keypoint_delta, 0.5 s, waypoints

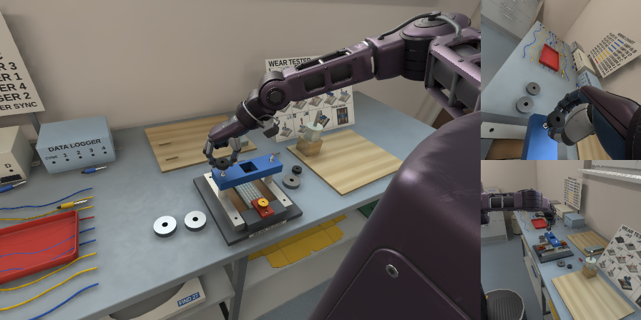R -16 361 456, 0 100 0, -100 0 0, 24, tips 13 21 104, 20 58 105, 5 57 105, -8 34 48, -18 34 44. Base. Camera 514, 4 61 79, 100 -7 0

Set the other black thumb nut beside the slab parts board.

R384586583480501486517501513t502520494i498489497m500490496r500500500l500500500 B500500500
